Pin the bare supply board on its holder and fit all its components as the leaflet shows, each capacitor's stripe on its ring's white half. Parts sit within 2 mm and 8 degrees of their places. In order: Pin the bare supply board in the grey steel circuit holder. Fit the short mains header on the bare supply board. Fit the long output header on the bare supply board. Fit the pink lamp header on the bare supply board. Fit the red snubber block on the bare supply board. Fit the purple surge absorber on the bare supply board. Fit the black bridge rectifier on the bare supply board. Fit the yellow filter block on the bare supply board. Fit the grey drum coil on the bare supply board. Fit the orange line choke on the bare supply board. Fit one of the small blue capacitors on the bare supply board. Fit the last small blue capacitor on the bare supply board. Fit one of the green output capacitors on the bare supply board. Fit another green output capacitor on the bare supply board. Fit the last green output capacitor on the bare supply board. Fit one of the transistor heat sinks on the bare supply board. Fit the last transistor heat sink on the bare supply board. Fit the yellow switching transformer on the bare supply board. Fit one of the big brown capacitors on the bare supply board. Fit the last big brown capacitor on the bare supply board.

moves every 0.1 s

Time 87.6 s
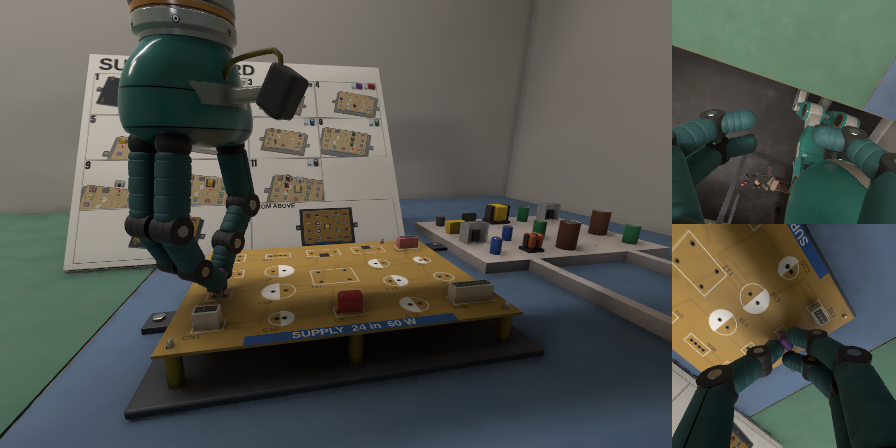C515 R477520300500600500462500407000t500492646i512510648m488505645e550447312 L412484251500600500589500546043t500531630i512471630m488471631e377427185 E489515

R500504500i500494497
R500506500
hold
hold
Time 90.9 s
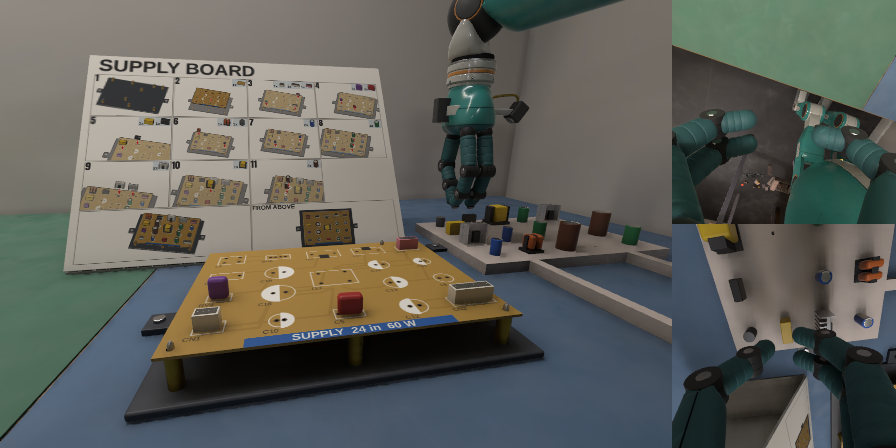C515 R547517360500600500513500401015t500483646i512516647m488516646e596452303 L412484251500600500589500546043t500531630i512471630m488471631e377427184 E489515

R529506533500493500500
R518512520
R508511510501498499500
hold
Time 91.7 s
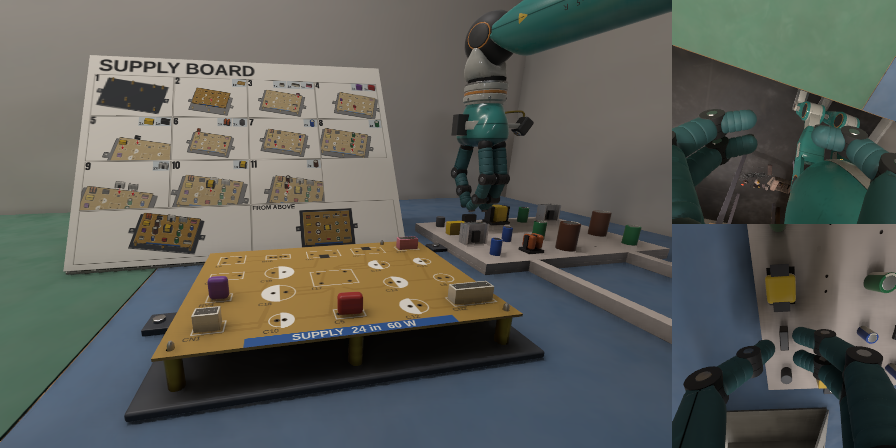C515 R556521370500600500520500402015t500483646i512516647m488516646e593456305 L412484251500600500589500546043t500531630i512471630m488471631e377427185 E489515

R499505500
R499510500e498502502
R500512500e499502501
R500510501e499503501
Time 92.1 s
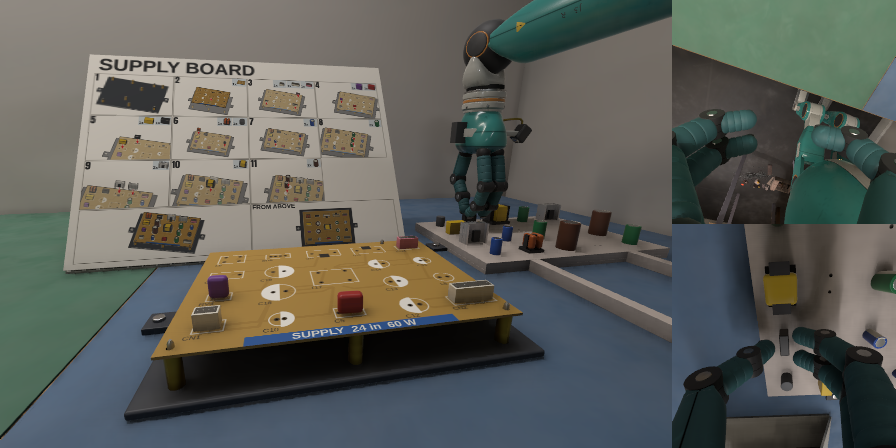C515 R556524370500600500520500402015t500483646i512516647m488516646e593456306 L412484251500600500589500546043t500531630i512471630m488471631e377427185 E489515

R500506500
hold
R500500500
hold
Rt500506499i500495499m500497500
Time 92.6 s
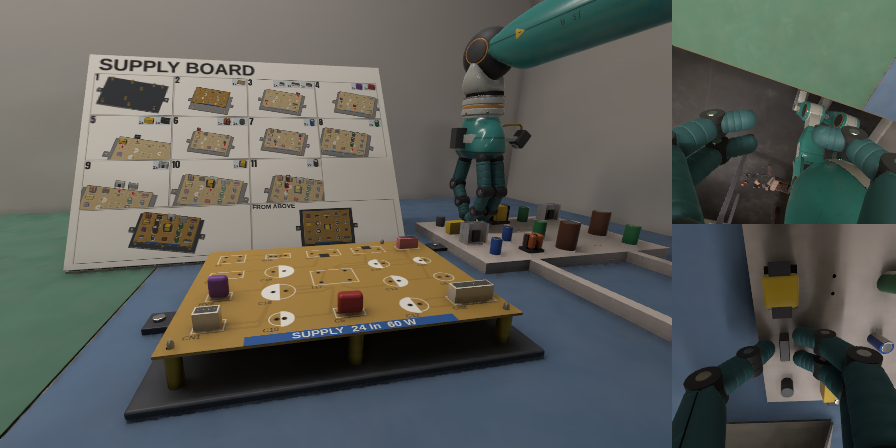C515 R556526370500600500520500402015t500483646i512516647m488516646e593457306 L412484251500600500589500546043t500531630i512471630m488471631e377427185 E489515

Ri500494499m500496500
Rt500506500i500494500
Rt500505500i500495500m500496500
Rt500499500i500501500m500498500
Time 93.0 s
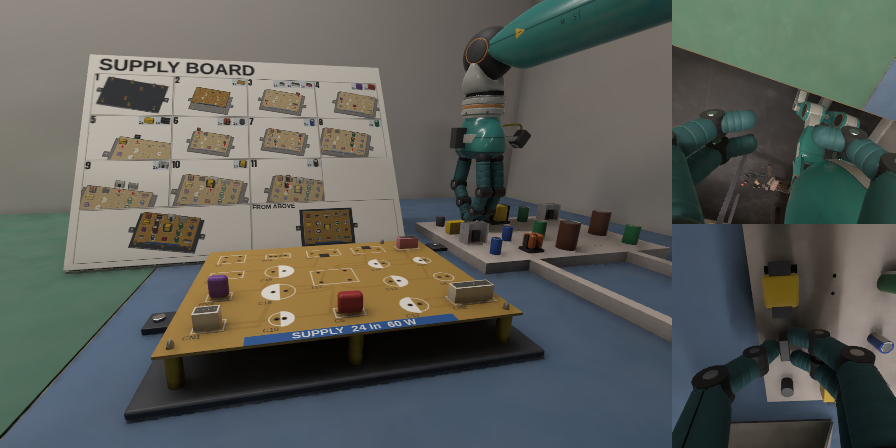C515 R556525370500600500520500402006t500489646i512511647m488512647e593457306 L412484251500600500589500546043t500531630i512471630m488471631e377427185 E489515

Rt500503498i500498499m500498499
Rt500507497i500495498m500496498
Rt500508496i500494497m500496498
R500498500t500507497m500496498
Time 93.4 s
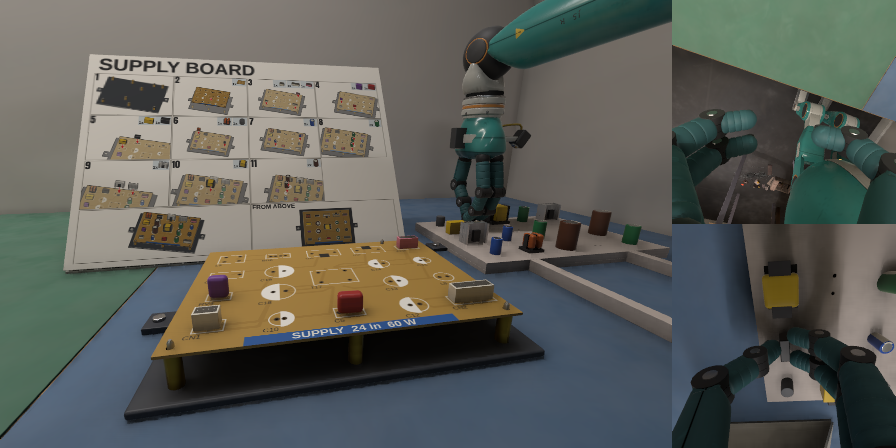C515 R556526370500600500520500402005t500489645i512511646m488512646e593457306 L412484251500600500589500546043t500531630i512471630m488471631e377427185 E489515

R500490500m500495498
R498481498i500494498
R490476488
R481477476
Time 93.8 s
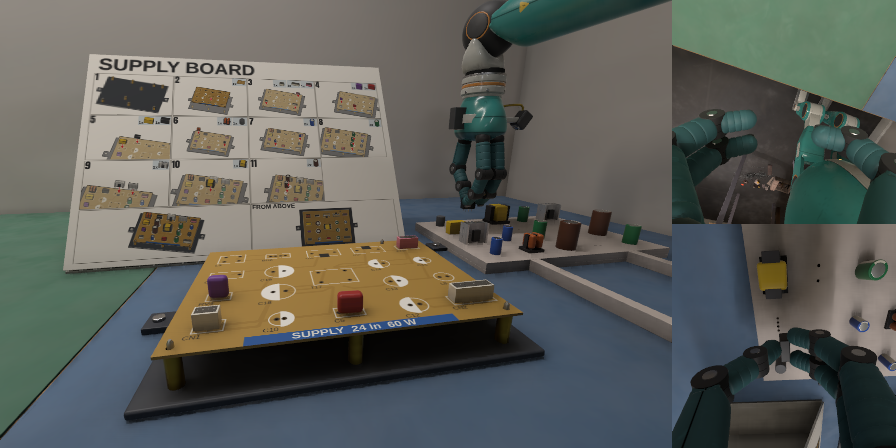C515 R553517367500600501520501402005t500490645i512511646m488512646e594453305 L412484251500600500589500546043t500531630i512471630m488471631e377427185 E489515

R471485465
R465495458
R462500455
R460500455e497494500
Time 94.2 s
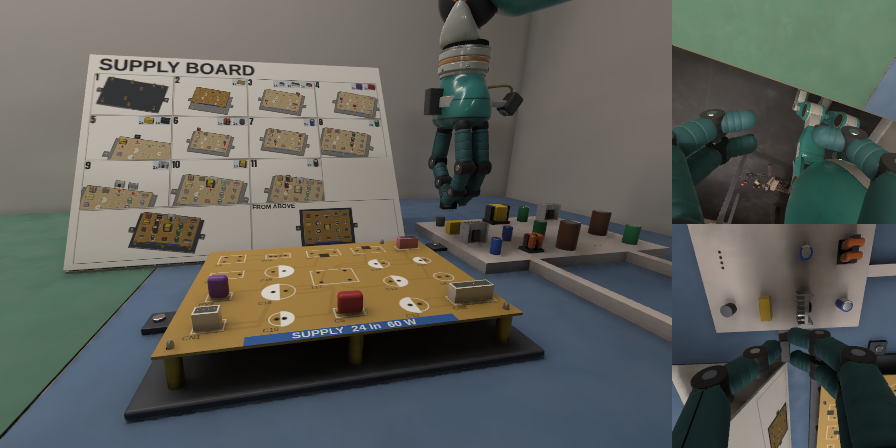C515 R538515348500600501520501402005t500490645i512511646m488512646e597450302 L412484251500600500589500546043t500531630i512471630m488471631e377427185 E489515

R458500458e490494504
R455500461e481494508
R452500466
R448500470
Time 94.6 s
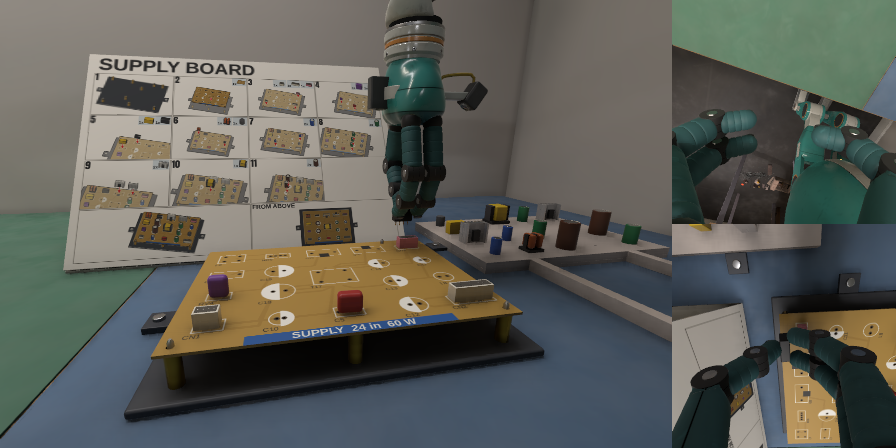C515 R520515333500600501520501402005t500490645i512511646m488512646e589447306 L412484251500600500589500546043t500531630i512471630m488471631e377427185 E489515

R445500475
R444500480
R445500484
R451502487e456499506
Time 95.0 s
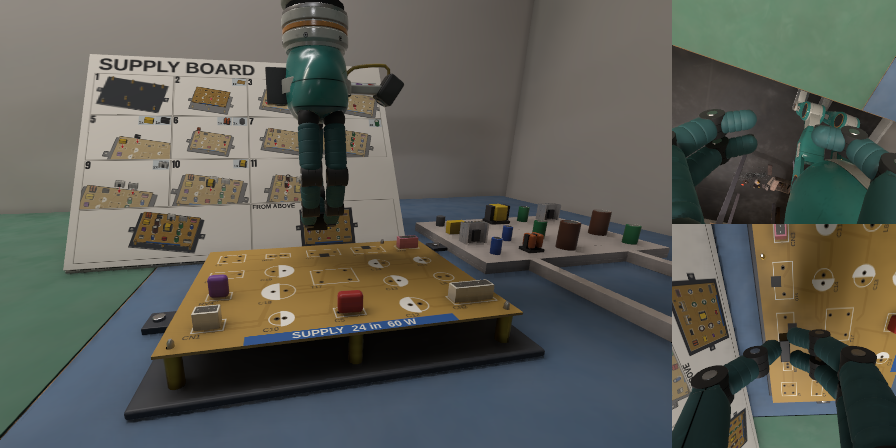C515 R493515323501600500520500402005t500490645i512511646m488512646e569448311 L412484251500600500589500546043t500531630i512471630m488471631e377427185 E489515

R466508491
R481512495
R492509498
hold
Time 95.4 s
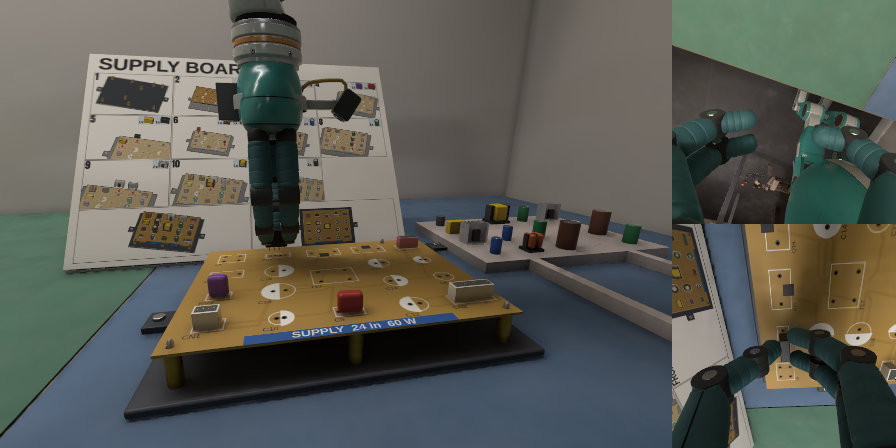C515 R486518321501600500520500402005t500490645i512511646m488512646e559449312 L412484251500600500589500546043t500531630i512471630m488471631e377427185 E489515

hold
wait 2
R500501501500501500500
R500503501
R500504500
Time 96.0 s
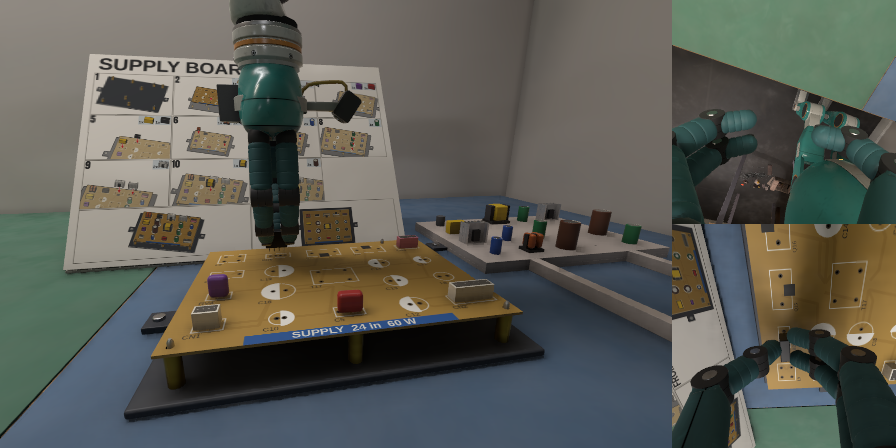C515 R486519321500600500519500402005t500490645i512511646m488512646e559449312 L412484251500600500589500546043t500531630i512471630m488471631e377427185 E489515

R501505500
R501506500
R500505500
hold
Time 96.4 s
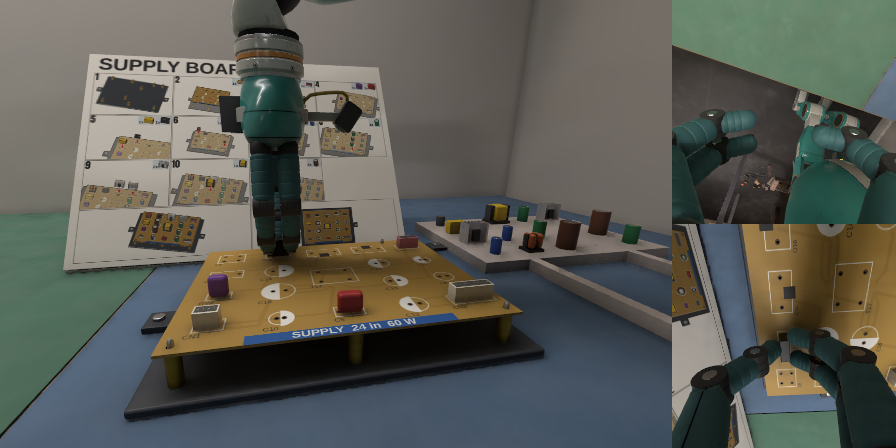C515 R486521321500600500519500402005t500490645i512511646m488512646e559451313 L412484251500600500589500546043t500531630i512471630m488471631e377427185 E489515

hold
Rt500504498i500495498m500497499
Rt500501500i500498500m500499500
Rt500499500i500501500m500501500
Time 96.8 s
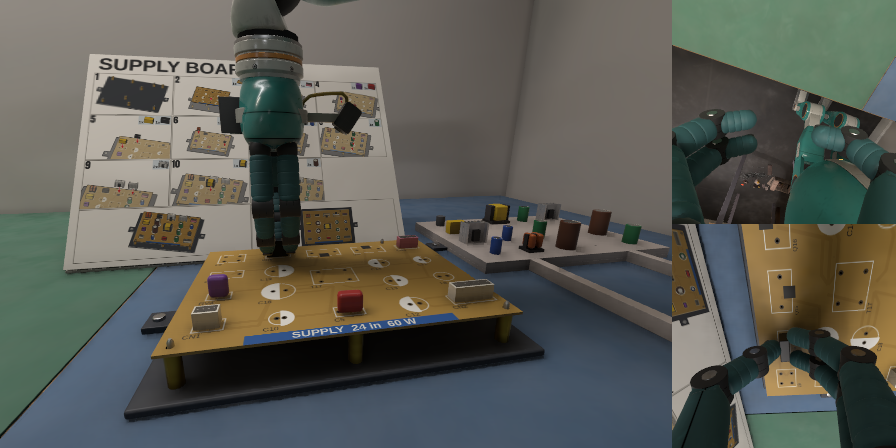C515 R486521321500600500519500402005t500489645i512511646m488512646e559451313 L412484251500600500589500546043t500531630i512471630m488471631e377427185 E489515

Rt500498500i500502500m500502500
R500500500t500497500i500504500m500504500
Rt500496500i500505500m500505500
Rt500489500i500510500m500510500
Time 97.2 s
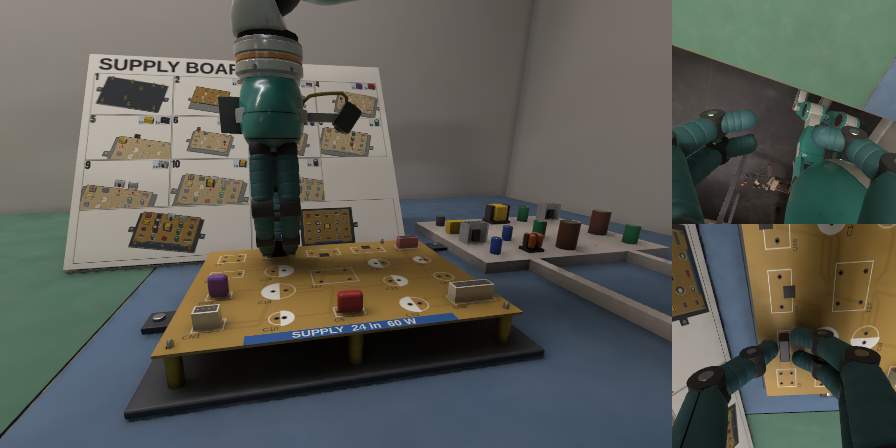C515 R486521321500600500519500402012t500486645i512514647m488515646e559451313 L412484251500600500589500546043t500531630i512471630m488471631e377427185 E489515

Ri500509500m500508500
hold
hold
R500499500
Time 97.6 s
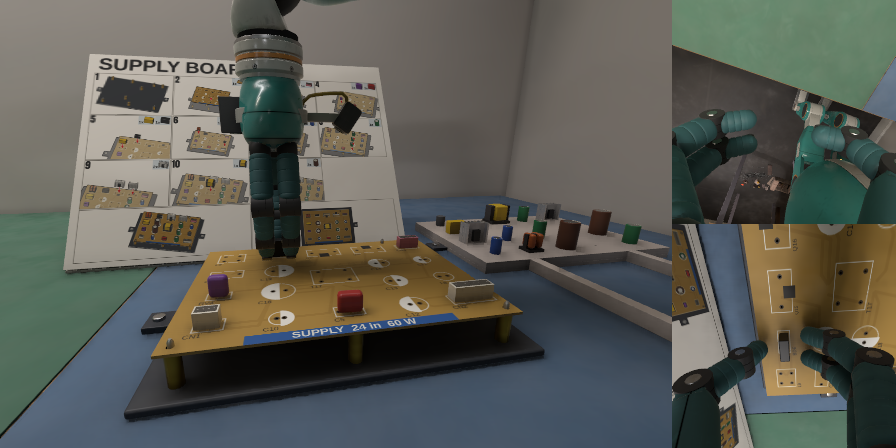C515 R486521321500600500519500402029t500476645i512523647m488523646e559451313 L412484251500600500589500546043t500531630i512471630m488471631e377427185 E489515

R501492501500499500500
R505485502500497500500
R519485506500489500500
R534489510500480500500
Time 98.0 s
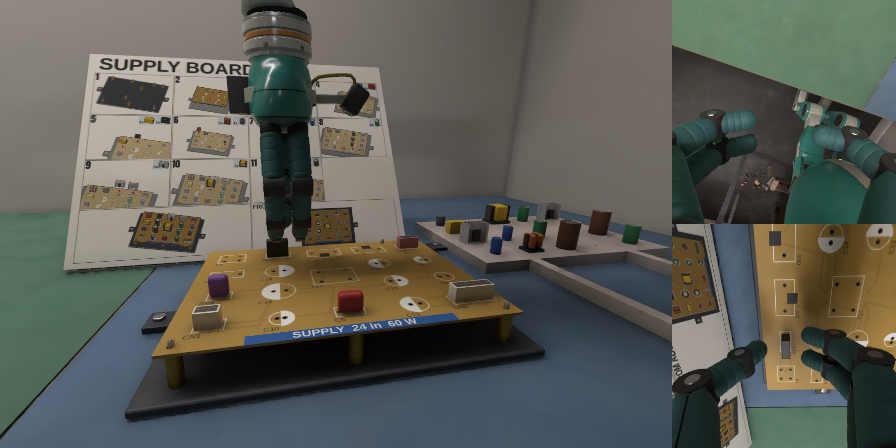C515 R490516322500600500527500404030t500476645i512523647m488523646e563448312 L412484251500600500589500546043t500531630i512471630m488471631e377427185 E489515

R545494514500474500500
R550500517500471500500
R549502519500470500500
R548502522500470499500
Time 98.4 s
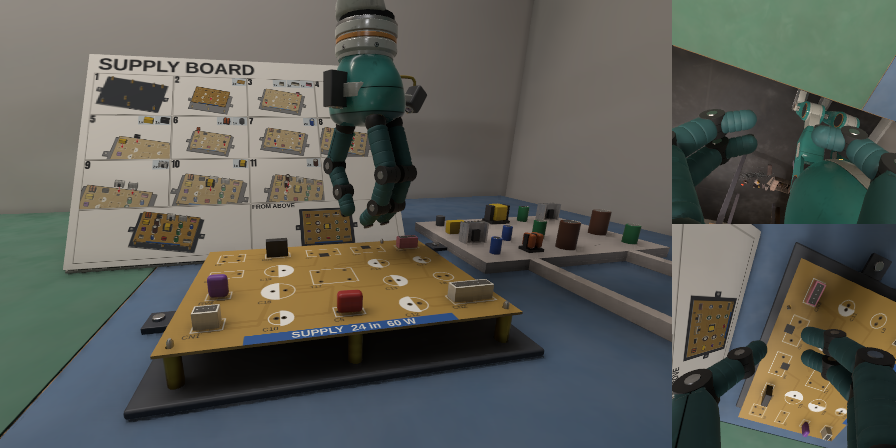C515 R507515329499600500560501420030t500476645i512523647m488523646e582449309 L412484251500600500589500546043t500531630i512471630m488471631e377427184 E489515

R547502526500471499500e531502489
R545502530500471500500e526500489
R543502532500472500500
R541502534500473499500
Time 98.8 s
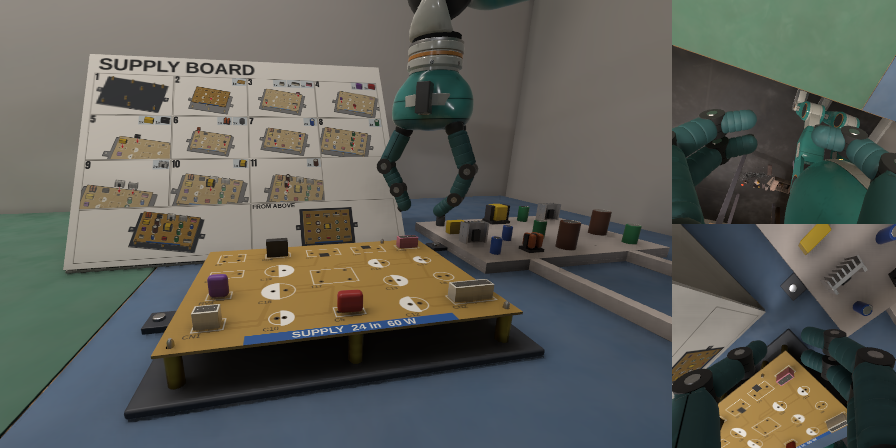C515 R530516343499600500591500458030t500476645i512523647m488523646e595450304 L412483251500600500589500546043t500531630i512471630m488471631e377427184 E489515

R538502532500474499500
R533504528500477500500
R522508519501485500500
R512512510501492500500
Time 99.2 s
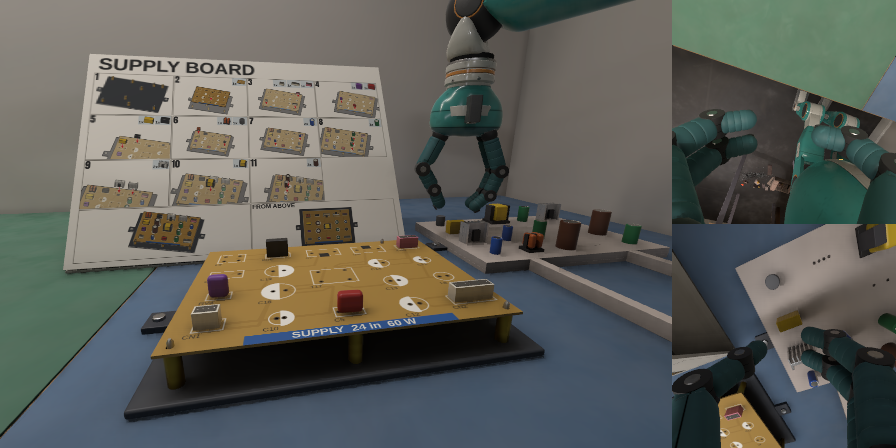C515 R544518354500600499599500489030t500476645i512523647m488523646e598453303 L412484251500600500589500546043t500531630i512471630m488471631e377427184 E489515

R505508504
R501503501
hold
hold
R499505500
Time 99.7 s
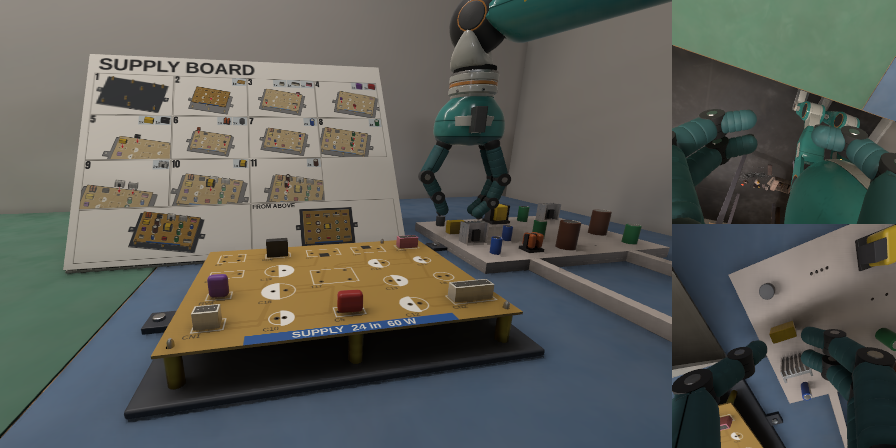C515 R545520356500600500600500491030t500476645i512523647m488523646e598454303 L412484251500600500589500546043t500531630i512471630m488471631e377427185 E489515

R499509500
R500512500
R500511500
R500507500
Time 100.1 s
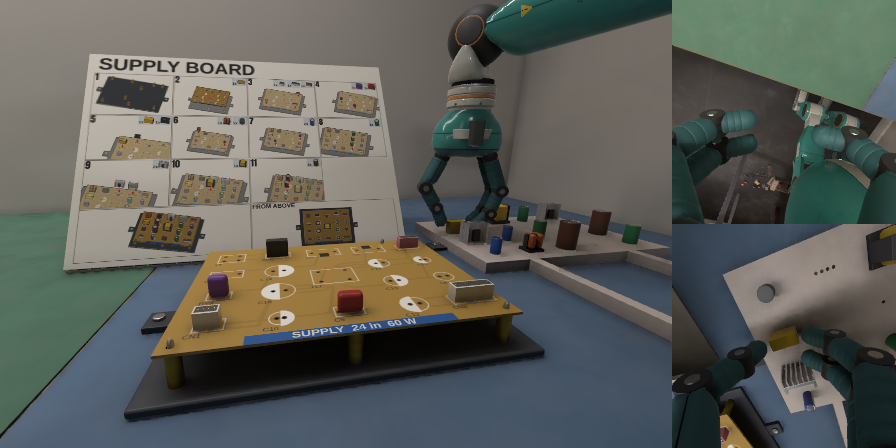C515 R545525356500600500600500491030t500476645i512523647m488523646e598456303 L412484251500600500589500546043t500531630i512471630m488471631e377427185 E489515

hold
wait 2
Rt500505500i500495500m500496500
hold
Ri500495500m500496500
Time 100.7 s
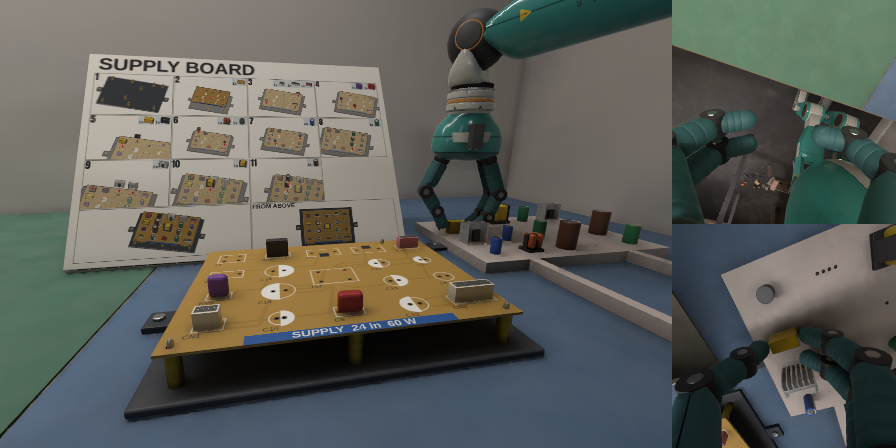C515 R545525356500600500600500491024t500479645i512520647m488521646e598456303 L412484251500600500589500546043t500531630i512471630m488471631e377427185 E489515

Rt500505500i500495500m500496500
Rt500499500i500499500m500496500
Rt500499500m500496501
Ri500500499m500496500
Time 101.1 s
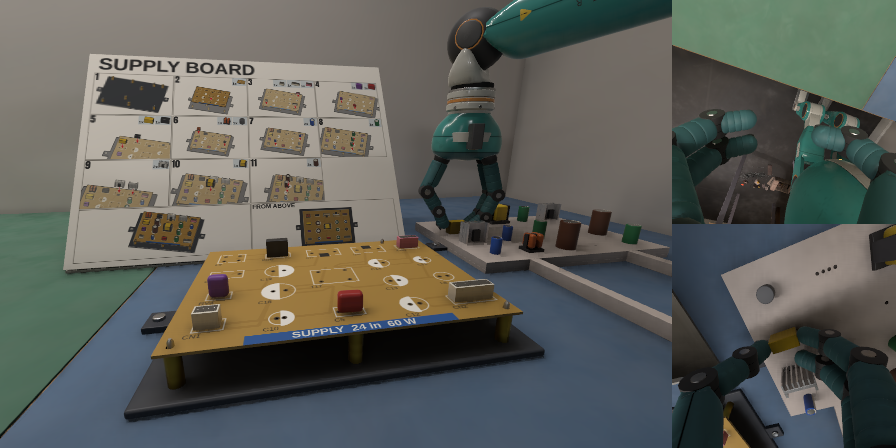C515 R545525356500600500600500491021t500479646i512519647m488517646e598456303 L412484251500600500589500546043t500531630i512471630m488471631e377427185 E489515

Rm500495500
Rm500494500
hold
Rm500495500
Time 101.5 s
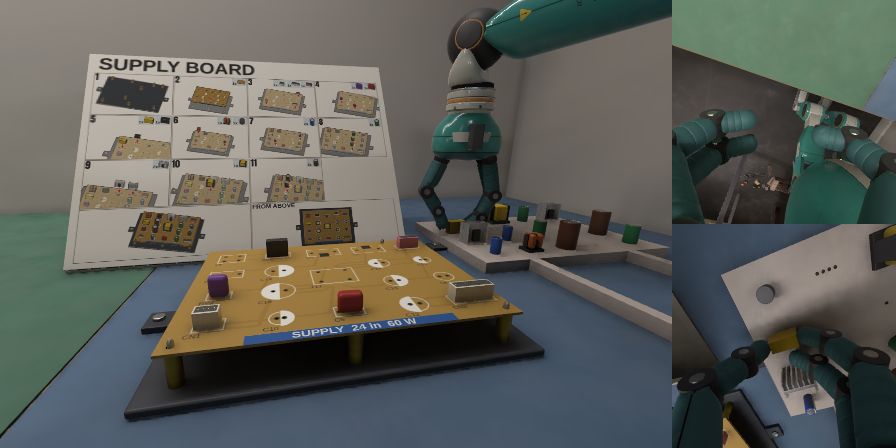C515 R545525356500600500600500491019t500479646i512520646m488511647e598456303 L412484251500600500589500546043t500531630i512471630m488471631e377427185 E489515

Rm500494500
Rm500494500
Rt500504499i500498500m500498499
Rt500508498i500494499m500497498
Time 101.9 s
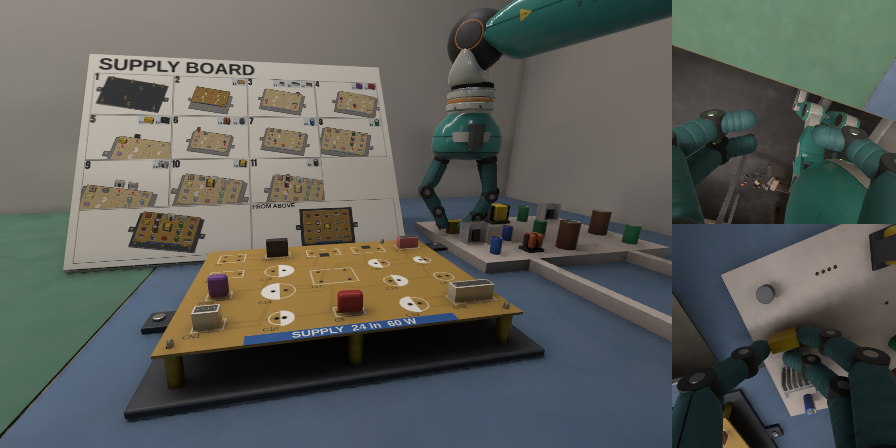C515 R545525356500600500600500491016t500480646i512520647m488505647e598456303 L412484251500600500589500546043t500531630i512471630m488471631e377427185 E489515

Rt500511497i500491498m500495497
R500495500i500491497
R500486500i500489497m500496498
R495478496t500508497i500488496
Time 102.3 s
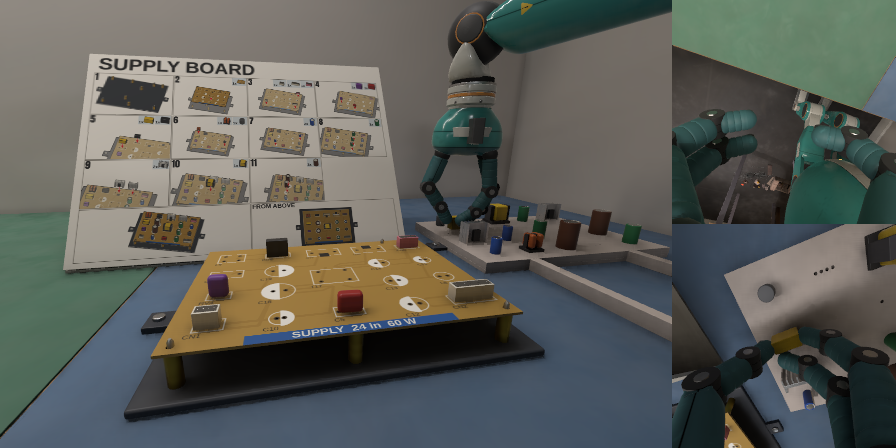C515 R545523356500600500600500491010t500483645i512520647m488501644e598455303 L412484251500600500589500546043t500531630i512471630m488471631e377427185 E489515

R486475486
R474480476e495487501
R464491467e490490504
R459498462
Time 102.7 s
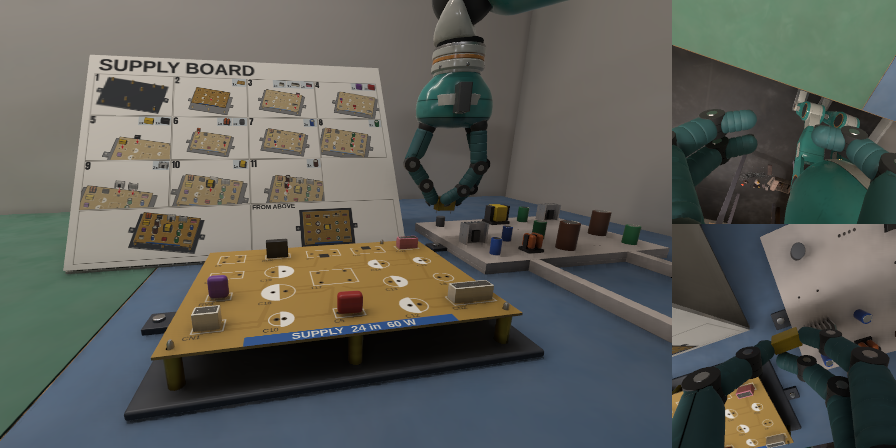C515 R535515346500600500600500491009t500484645i512520647m488500643e596451303 L412484251500600500589500546043t500531630i512471630m488471631e377427185 E489515

R457500461
R456500463
R455499465
R453499467
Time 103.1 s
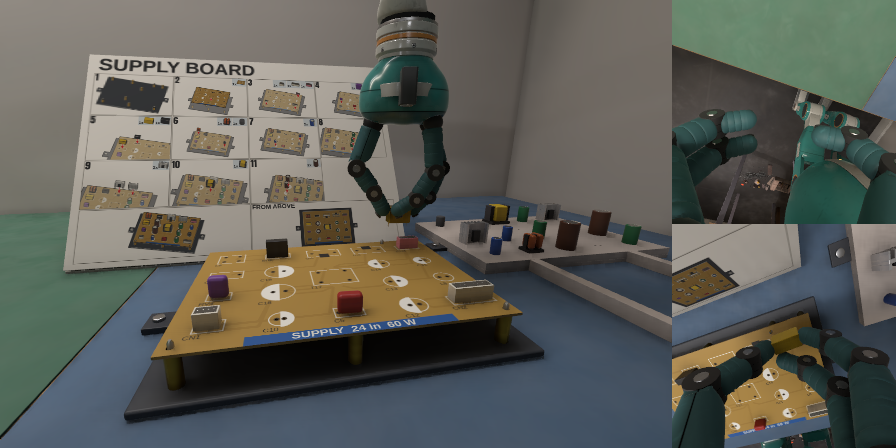C515 R515515329500600500600500491009t500484645i512520647m488500643e587450307 L412484251500600500589500546043t500531630i512471630m488471631e377427185 E489515

R452500468e463496511
R451500471
R449500473
R449501476
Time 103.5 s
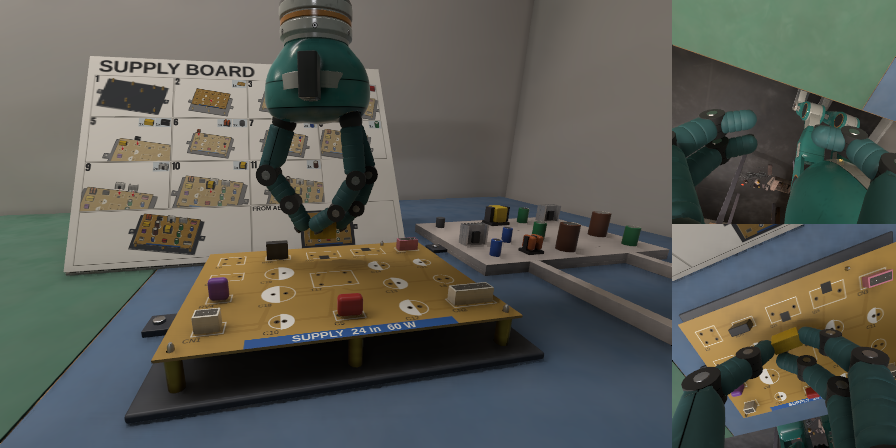C515 R494515316500600500600500491009t500484645i512520647m488500643e568450312 L412484251500600500589500546043t500531630i512471630m488471631e377427185 E489515

R452500478
R462504483
R477510490
R489511495
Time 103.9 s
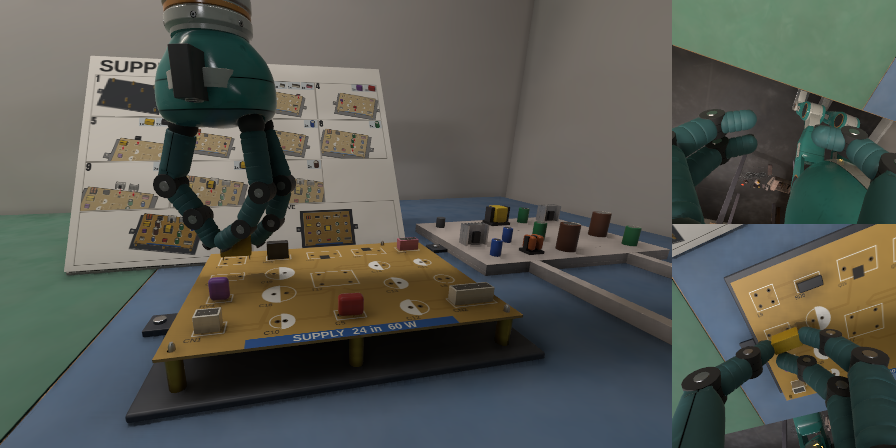C515 R477517308500600500600500491009t500484645i512520647m488500643e552452312 L412484251500600500589500546043t500531630i512471630m488471631e377427185 E489515

hold
hold
R500500500
hold
R500501500
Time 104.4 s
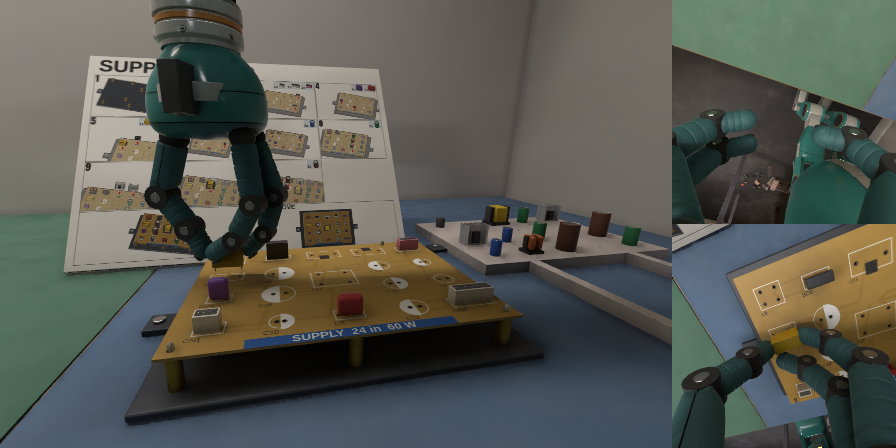C515 R476519308500600500600500491009t500484645i512520647m488500643e551452312 L412484251500600500589500546043t500531630i512471630m488471631e377427185 E489515

R499501500
R498502500500501500500t500507498i500487496
R498502500
R500502500
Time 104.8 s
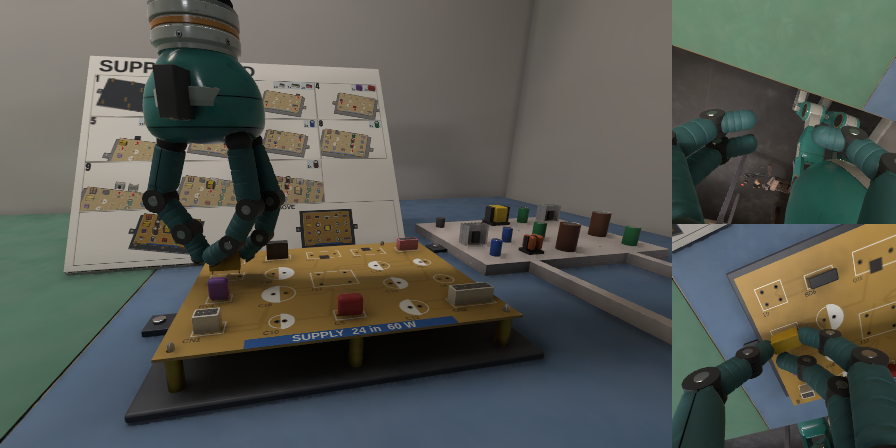C515 R476519308500600500600500491009t500483645i512520647m488500643e550453312 L412484251500600500589500546043t500531630i512471630m488471631e377427185 E489515

R500502500
R500503500
R500505500
R500505500
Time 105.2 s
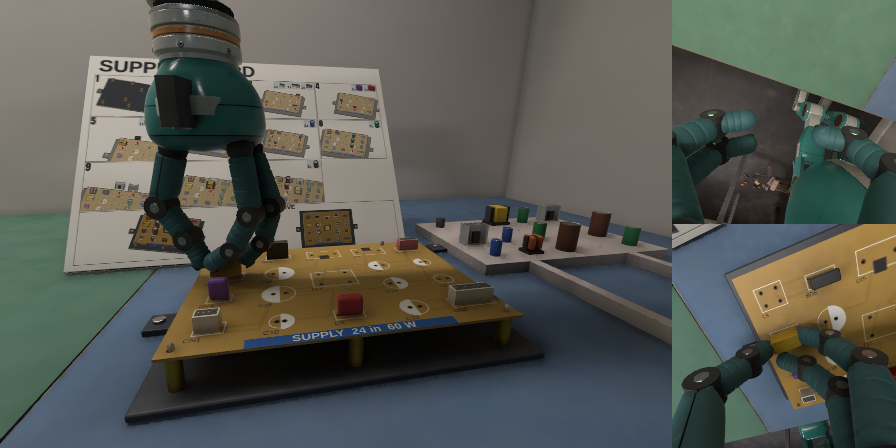C515 R476521308500600500600500490010t500483645i512519647m488500643e550454313 L412484251500600500589500546043t500531630i512471630m488471631e377427185 E489515

hold
hold
hold
Rt500504499i500494498
Rt500501500i500499500
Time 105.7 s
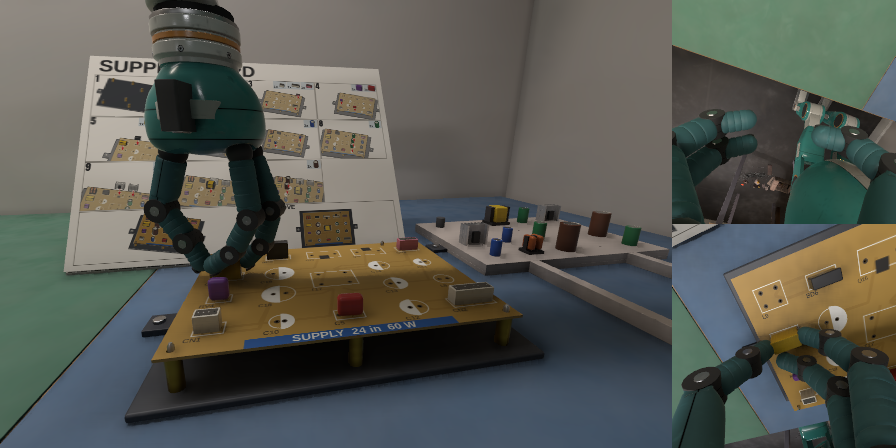C515 R476521308500600500600500491010t500483645i512520647m488500643e550454313 L412484251500600500589500546043t500531630i512471630m488471631e377427185 E489515

Rt500499500i500502500m500502500
Rt500497500i500503500m500503500
Rt500496500i500504500m500505501
Rt500492500i500507500m500514502
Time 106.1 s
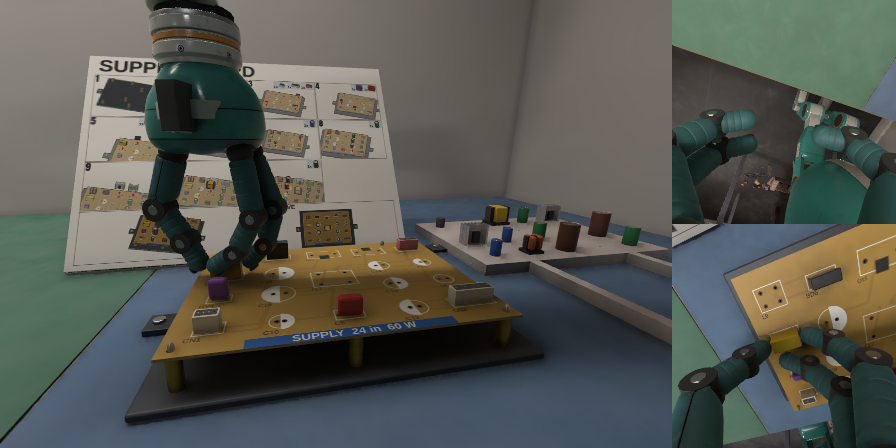C515 R476521308500600500600500491017t500479646i512523647m488503644e550454313 L412484251500600500589500546043t500531630i512471630m488471631e377427185 E489515

Rt500495500i500504500m500518503
Ri500500499m500516502
Ri500497499m500511501
Rt500501500
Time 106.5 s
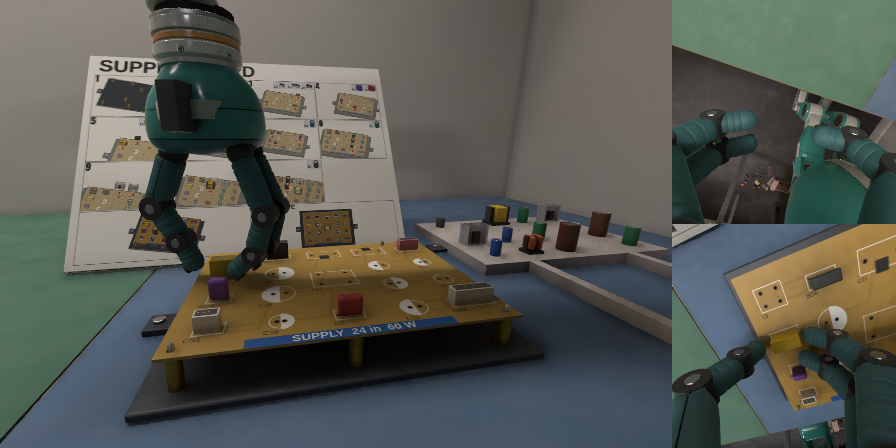C515 R476521308500600500600500491031t500475646i512525647m488521646e550454313 L412484251500600500589500546043t500531630i512471630m488471631e377427185 E489515

R500498500i500498500
R500493500
R500490500e501491499
R500489500m500501500
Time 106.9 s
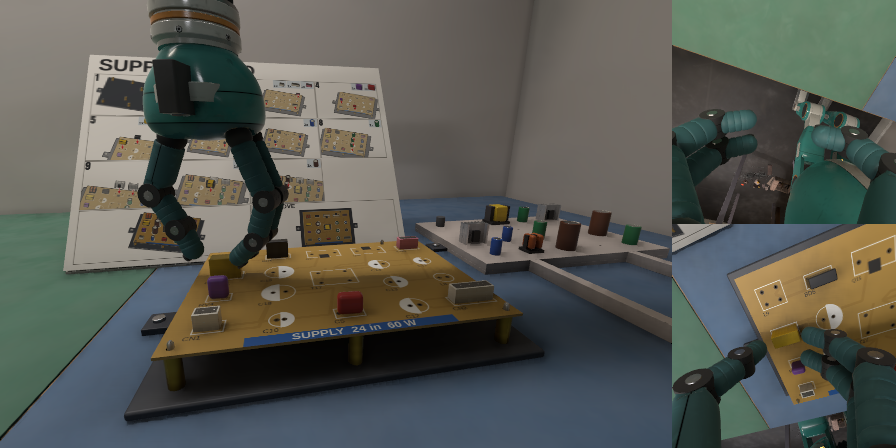C515 R476518308500600500600500490030t500476646i512523647m488523646e550452312 L412484251500600500589500546043t500531630i512471630m488471631e377427185 E489515

R500492500
R500496500
hold
hold
R507497499t500506500i500495500m500496500
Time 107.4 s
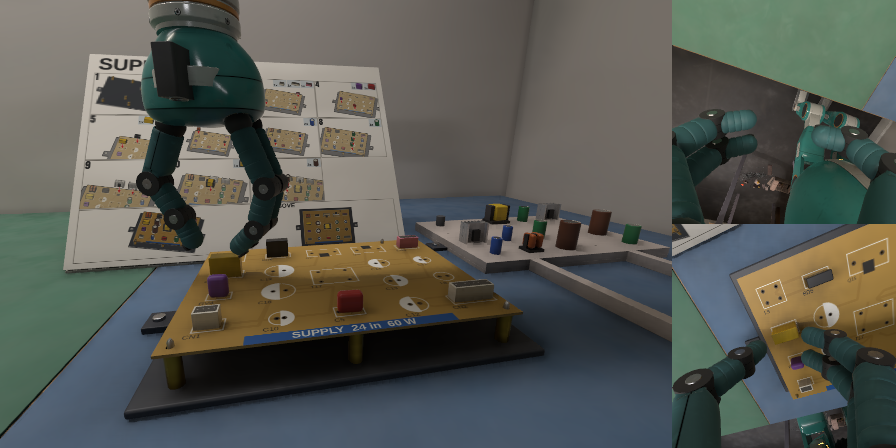C515 R476516308500600500600500490030t500476646i512523647m488523646e550450312 L412484251500600500589500546043t500531630i512471630m488471631e377427185 E489515

R517494499
R531496499500499500500t500506500i500495500
R543500499t500504500i500495500m500496501
R551502500m500496501
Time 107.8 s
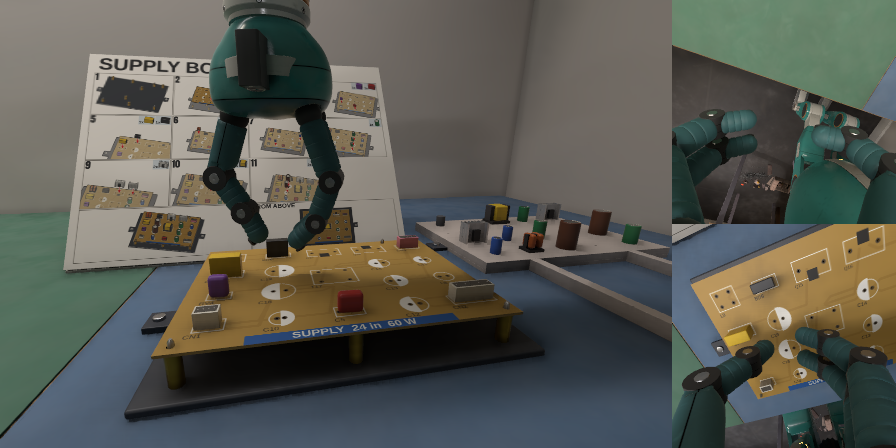C515 R488515307500600500600500491019t500482646i512518647m488519646e563449312 L412484251500600500589500546043t500531630i512471630m488471631e377427185 E489515

R554502502i500499500m500500501
R553502511500499500500i500499500m500497500e551498488
R550503521i500499500e548498485
R545502531499499499500e539500486
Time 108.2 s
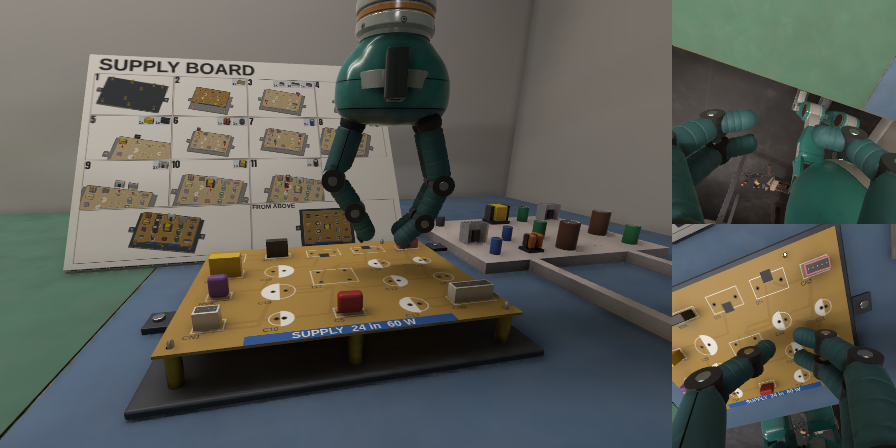C515 R511516312499600501600501492015t500484646i512516647m488516647e586449307 L412484251500600500589500546043t500531630i512471630m488471631e377427184 E489515

R539502539
R533502545
R528502548
R525501550501499500500
